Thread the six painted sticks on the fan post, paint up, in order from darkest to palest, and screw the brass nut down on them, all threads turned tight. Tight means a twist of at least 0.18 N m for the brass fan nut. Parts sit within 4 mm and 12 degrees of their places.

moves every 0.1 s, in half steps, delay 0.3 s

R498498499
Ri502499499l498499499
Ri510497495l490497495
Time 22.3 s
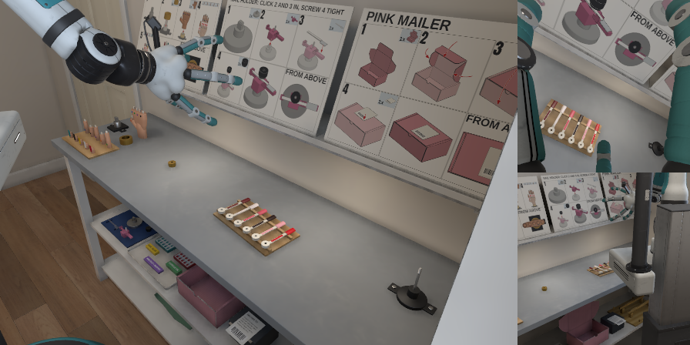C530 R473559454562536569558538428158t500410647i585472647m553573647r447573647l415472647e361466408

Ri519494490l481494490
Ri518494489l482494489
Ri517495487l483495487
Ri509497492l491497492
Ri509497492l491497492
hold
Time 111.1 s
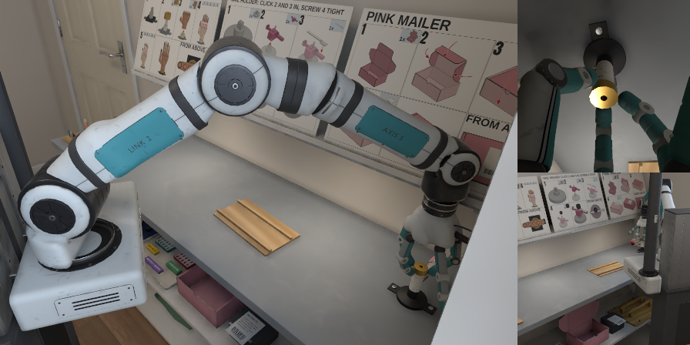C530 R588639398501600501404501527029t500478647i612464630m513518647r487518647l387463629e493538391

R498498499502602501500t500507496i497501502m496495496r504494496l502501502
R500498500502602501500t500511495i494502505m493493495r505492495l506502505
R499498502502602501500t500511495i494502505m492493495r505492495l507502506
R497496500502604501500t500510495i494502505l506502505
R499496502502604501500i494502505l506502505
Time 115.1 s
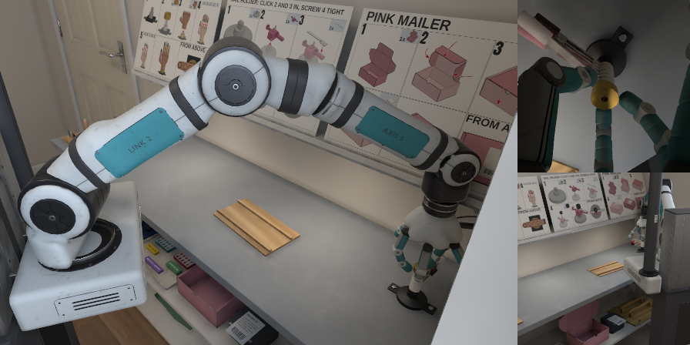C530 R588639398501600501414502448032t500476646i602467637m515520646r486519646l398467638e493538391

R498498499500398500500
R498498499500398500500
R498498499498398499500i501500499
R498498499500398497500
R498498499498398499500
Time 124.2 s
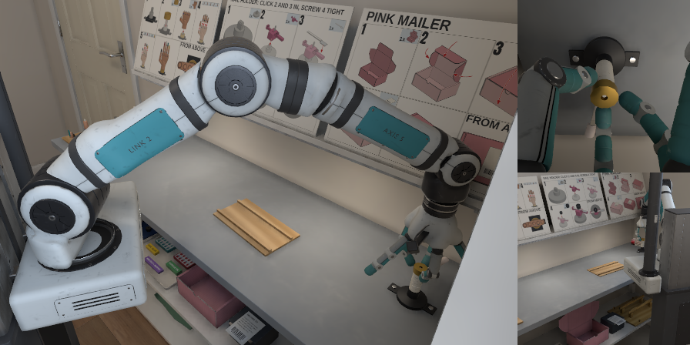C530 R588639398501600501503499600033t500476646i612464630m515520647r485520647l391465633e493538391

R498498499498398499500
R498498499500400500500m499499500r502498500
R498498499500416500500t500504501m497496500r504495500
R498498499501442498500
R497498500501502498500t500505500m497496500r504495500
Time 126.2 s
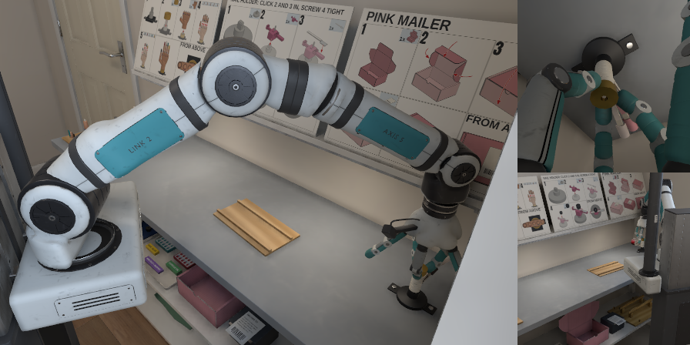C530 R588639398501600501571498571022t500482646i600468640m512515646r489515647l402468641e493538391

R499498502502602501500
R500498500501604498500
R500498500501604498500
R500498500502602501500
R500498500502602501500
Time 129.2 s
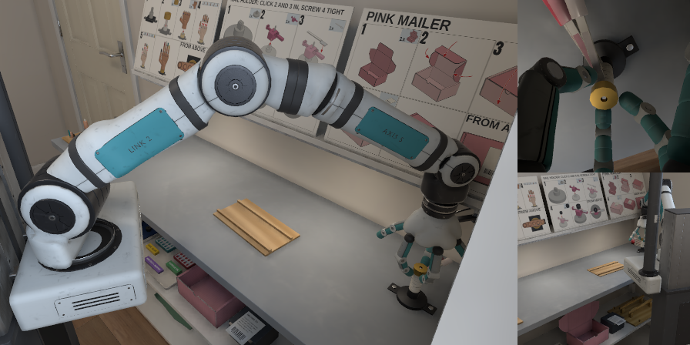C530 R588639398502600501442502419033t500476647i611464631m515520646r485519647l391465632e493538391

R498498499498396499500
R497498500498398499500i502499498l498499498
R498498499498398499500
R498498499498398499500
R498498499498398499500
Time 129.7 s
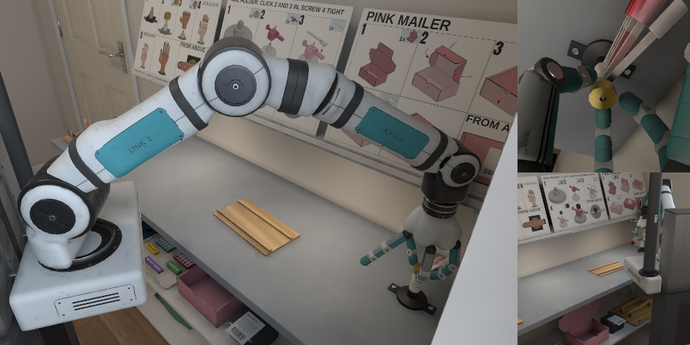C530 R588639398501600501525501403033t500476647i612464631m515520646r485519647l388464630e493538391

R498498499500398500500
R498498499500398500500
R498498499498398499500
R497498500498398499500
R497498500498396499500
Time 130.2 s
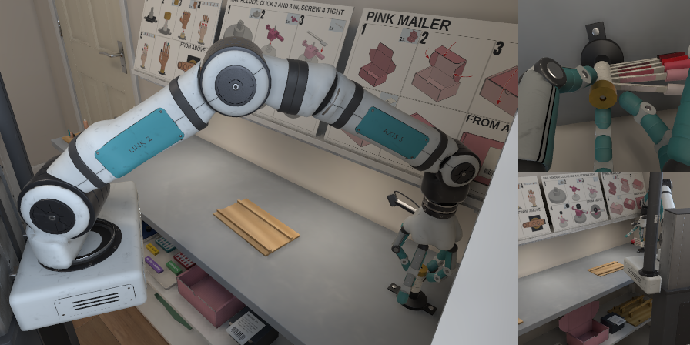C530 R588639398501600501597499475033t500476647i613463629m515520646r485519647l387463629e493538391

R498498499498396499500
R498498499498398499500
R498498499498398499500
R497498500500398497500
R497498500500398497500
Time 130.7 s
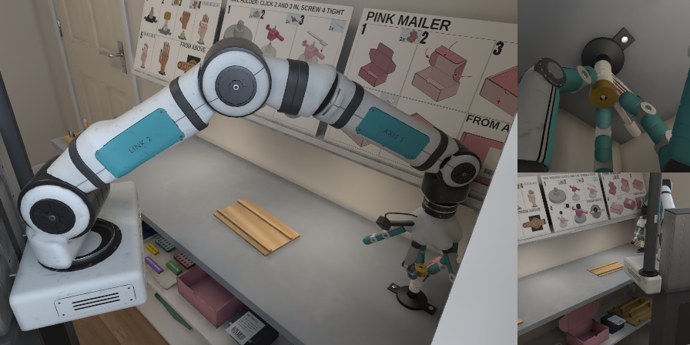C530 R588639398501600501581499559033t500476647i613463629m515520646r485519647l387463629e493538391

R498498499498398499500
R498498499498398499500
R498498499498398499500
R498498499498398499500
R498498499498398499500
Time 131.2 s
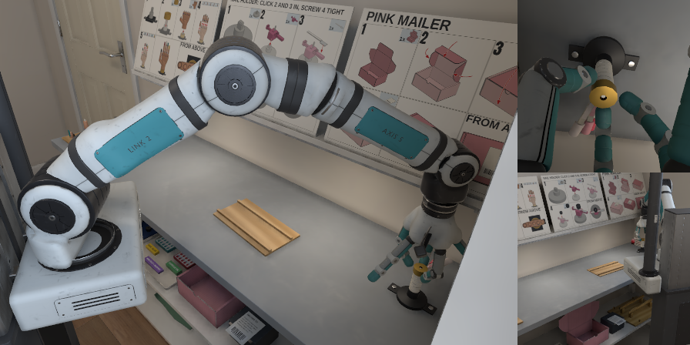C530 R588639398501600501488499599033t500476647i613463629m515520646r485519647l387463629e493538391

R498498499498398499500t500501500r501500500
R498498499498412499500t500505500m498498501r503497500
R497498500500434500500t500505500m498497501r503496500
R497498500500488500500t500505500m497496500r503496500
R498498499500552500500m496495500r503496500
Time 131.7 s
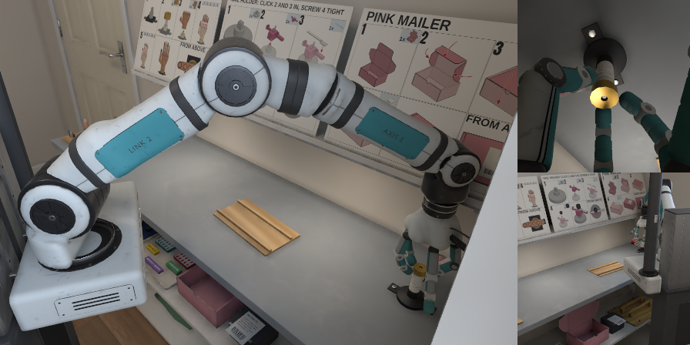C530 R588639398501600501411501546033t500476647i613463629m515520646r486519647l387463629e493538391

R498498499502590501500t500500499m496495500r501499500
R498498499502602501500t500504498i499500500m498498498r502498498
R500498500502606501500t500509496i497501502m496496496r503495497l502501502
R500498500500606500500t500512494i494502505m493493494r505491495l506502505
R498498499500606500500t500512494i494502505m492492494r505491495l507502506
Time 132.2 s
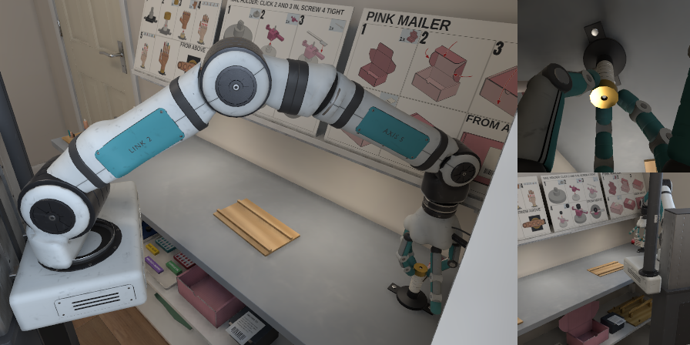C530 R588639398501600501416500554024t500480647i613463629m513516648r489516648l387463629e493538391

R497498500502606501500i494502505l506502505
R499498502502608501500i494502505l506502505
R499498502502608501500i494502504l506502505
R499496502503606500500i494502504l506502504
R500496500503606500500i494502504
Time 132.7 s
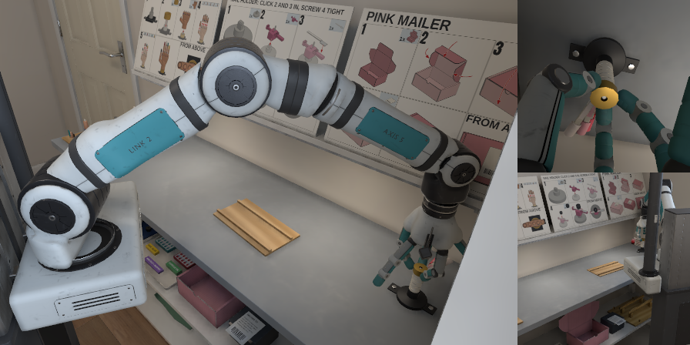C530 R588640398501600501500499600022t500482646i606465635m512516647r489515647l394465635e493538391

R500498500502606501500i493502504m493493495l503501502
R500498500502606501500i493502504l505501503
R500498500502606501500i493502504
R500498500502606501500
R500498500502606501500
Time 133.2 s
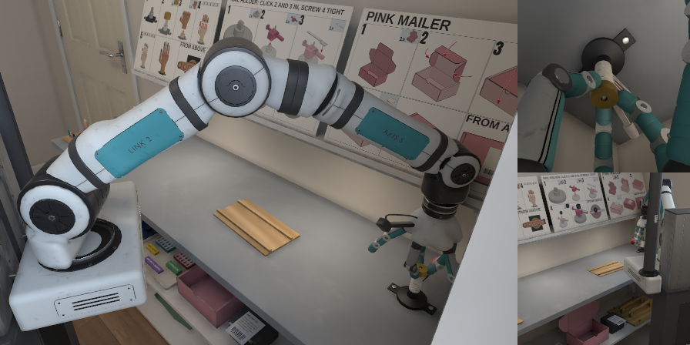C530 R588640398501600501585499553022t500482647i597468641m512515646r489515646l401468640e493538391

R500498500500606500500t500510495i498501501m494494496r506493496l501501501
R500498500501590498500t500504498i500501500m497497498r503497498l500501500
R500498500501568498500t500499500i501500499m501500500r499500500l499500500
R500498500500542500500
R500498500500516500500m500501500r499500500
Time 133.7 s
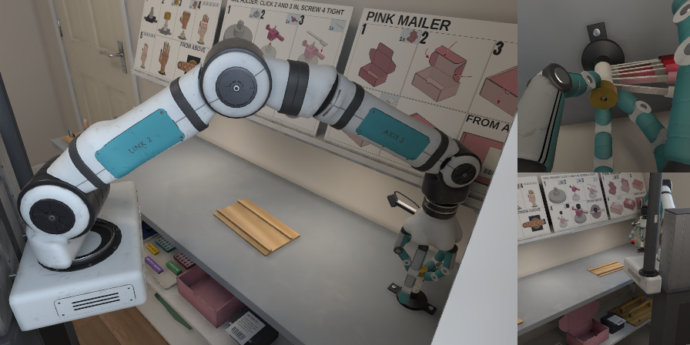C530 R588640398501600501590500457022t500482647i590470645m512516646r489515646l406469643e493538391

Rt500500499m500502500r500500499l500499499
Rt500499499m501502500r499501499l498499498
Rt500497499m502503500r498503499
Rm501502500r498503500l498499499
R496498499500488500500t500498500i503499499l496499497
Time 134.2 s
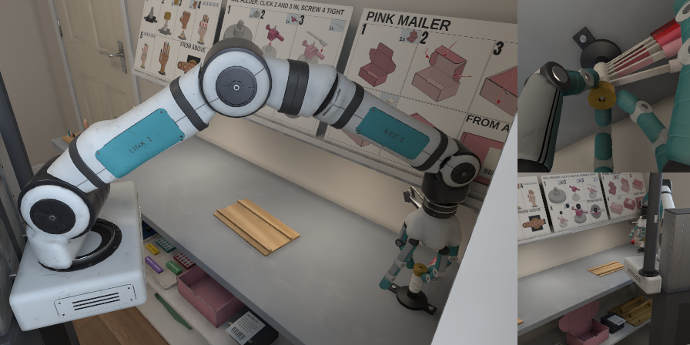C530 R588640398501600501571500429026t500479647i591471644m513516646r487517647l404469643e493538391

R496498499500452500500i512496493l490497493
R497496497500418500500i515495490l485496489
R498496499498402499500i515495490l484495488
R498498499498396499500i511496492m500501500l490497492
R497498500498394499500i506498495
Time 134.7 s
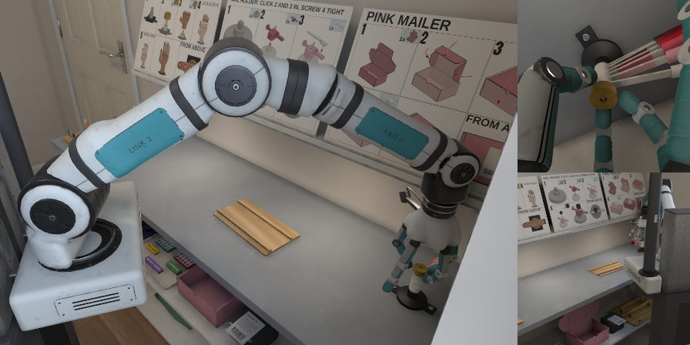C530 R588640398501600501581500442032t500476646i595469642m514519646r485519646l405469643e493538391

R498498499498396499500l495498495
R498498499498396499500i502500498
R498498499498394499500
R497498500498394499500
R497498500500402500500t500502500m499498500r501499500
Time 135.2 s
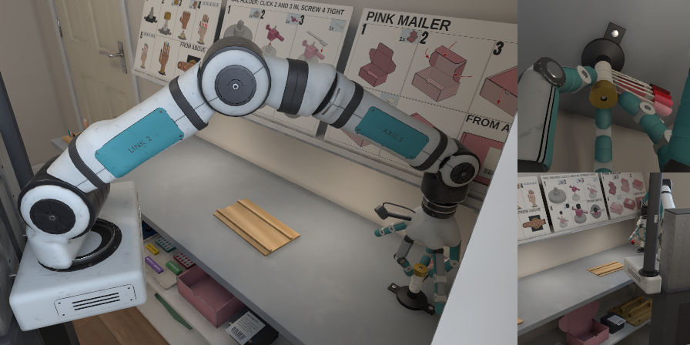C530 R588639398501600501594499534033t500476646i611464631m514520646r485520646l391465632e493538391

R498498499500422500500t500504500m498496500r503497500
R498498499498446499500t500504500
R498498499498472499500t500504500m497496500r503496500
Rt500504500m497496500r503496500
Rt500499500m498498500r500500499
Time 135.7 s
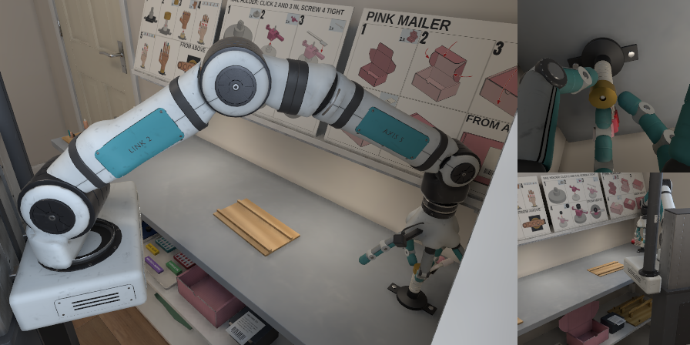C530 R588639398501600501531499595030t500478646i613464629m513518647r486519646l388463629e493538391

Rt500507496i499500501m496495496r504495496l501501501
R498500499500504500500t500516491i495501505m492489492r508488492l505502504
R498498499500514500500t500523486i494502505m488484488r512483489l506502505
R501498498500528500500i494502505l506502505
R501498498502546501500i494502505r510483489l506502505
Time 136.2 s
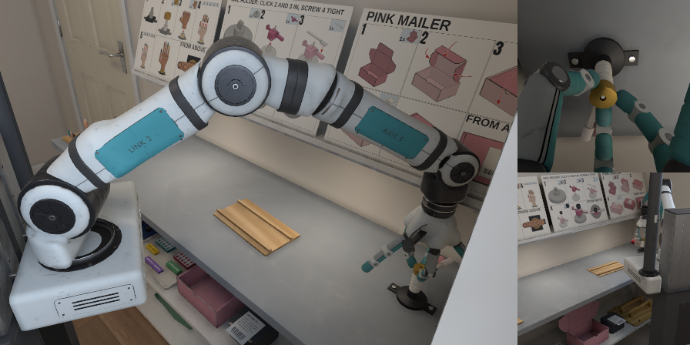C530 R588639398501600501520499598023t500480646i612464630m511515646r488516646l388464630e493538391

R498496499503560500500i494502505l506502505
R498496499501564498500i494502504r507482490l506502504
R498496499500566500500i494502504m486486489l506502504
R498496499502566501500i494502504l507502504
R498498499502564501500i493502504r507481489l507502504
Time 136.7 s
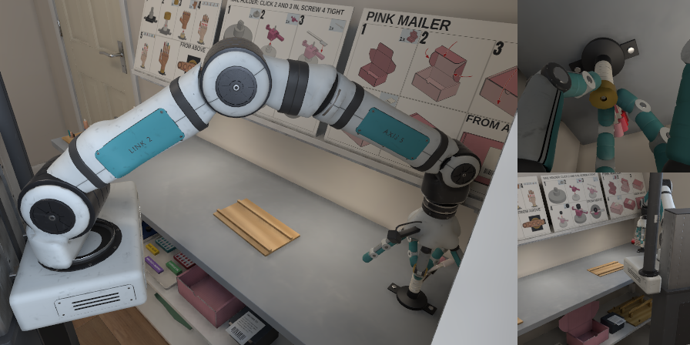C530 R588640398501600501555498583021t500482646i603467638m512513646r491517646l398467638e493538391

R498496499500562500500i495501503l507502504
R498496499500560500500m485487489l506502503
R498496499500556500500i497501501m484488489r506480489
R498496499503552500500
R498496499503546500500m482489488r508482489
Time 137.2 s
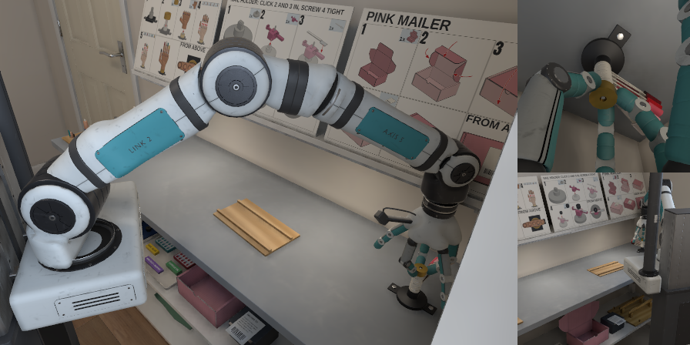C530 R588640398501600501593499537021t500482646i594469643m513512646r491517646l407470643e493538391

R500496497500542500500t501520487i498501501
R498496499500538500500
R498496499500536500500t501520487m481490488
R500496497500534500500
R500496497500528500500t501520488i499500500m480491488r507481489
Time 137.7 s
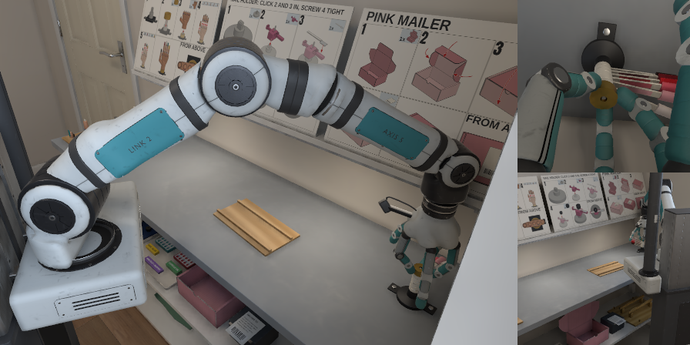C530 R588640398501600501600499494020t500482645i591471644m514512646r490516646l410471645e493538391

hold
Rt501520488m479491488
hold
hold
R500498497500512500500t501520487m478492488
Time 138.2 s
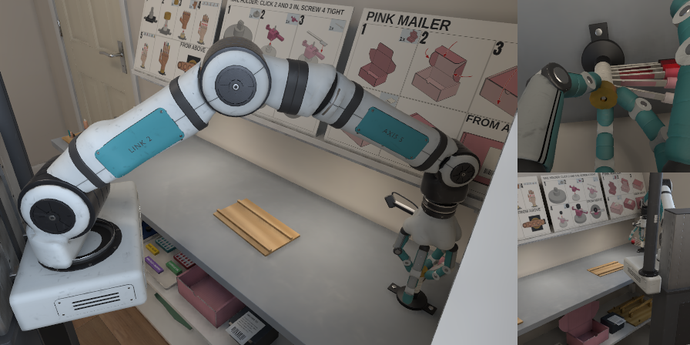C530 R588640398501600501596499472020t500482646i589471645m514512646r490516646l410471645e493538391

R500498497500524500500t501520487
R500498497501526498500t501520488m477492488r506481489
R500498497501522498500t501520488
R500498497500518500500t502520488
R500498497500516500500t502520487m478492487
R500498497500512500500t502520487r506480489
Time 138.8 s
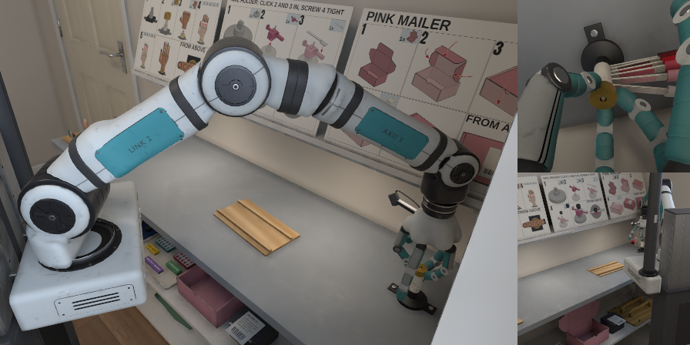C530 R588640398501600501592499461020t500482646i589471645m513512646r490516646l410471645e493538391

Rt502520487
Rt502520487
Rt502520487m478492488
Rt501516491m485491491r506486492
Rt500506498m494498498r502495498
R497496497t500499500m500501500r499500500
Rm500501500r499500500
Rt500500499r499500499
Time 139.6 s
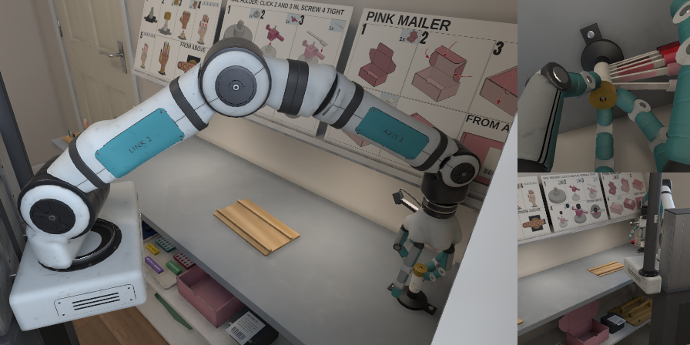C530 R588640398501600501587500451021t500482646i589471645m512513646r490516646l410471645e493538391

Rt500500499m499501499r499501499
R498498499t500498499i502499499m501503499r498503500l498500499
Rt500493500i509497495m503508500r495505501l491497495
Rt500489500i513496492m505511500r494507501l487496492
Rt500492501i513496492m503508501l487496492
Ri514496490r497503500l489496493
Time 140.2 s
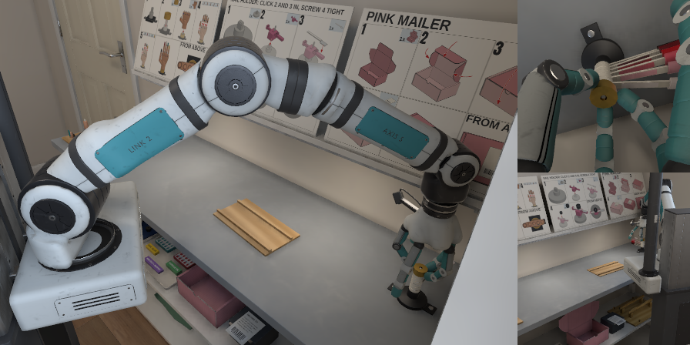C530 R588639398501600501587499450027t500479646i589471645m515515646r488518646l410471645e493538391

Ri510497493l492497494
Ri508497494l493498494
Rt500501500i504499497l496499496
R497496497i502499498
R494480495l498499498
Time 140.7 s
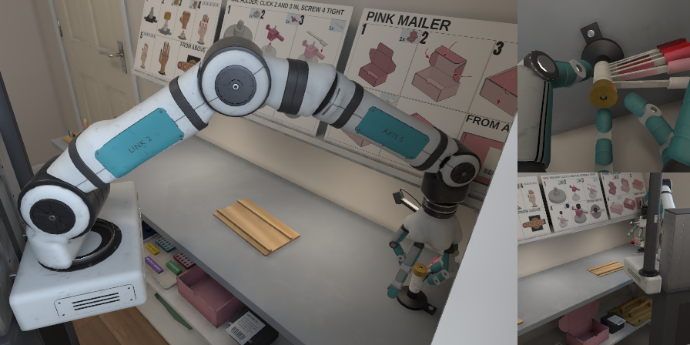C530 R588639398501600501587499450046t500468647i608465633m518525647r482525646l391465633e493538391

R486464486l498499498
R461464462500500494500
R437472439499500489500l496499496
R429468432499500476500
R434462439498500465500
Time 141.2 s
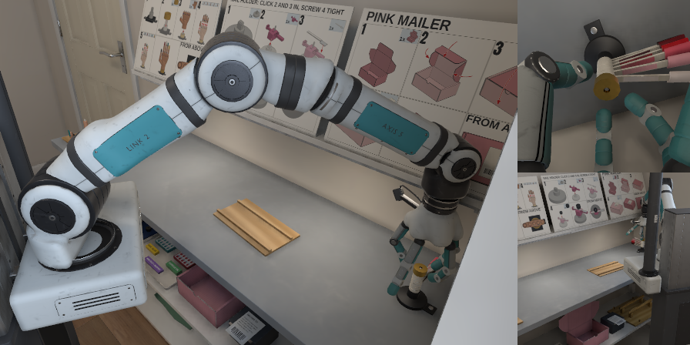C530 R587636397501600501587499450046t500469647i612463629m518525647r482525646l392465633e491535390

R434456442495500459500l498499498
R432454441495500456500
R442460448497500461500
R457470461498500472500l496499496
R475484477497500485500
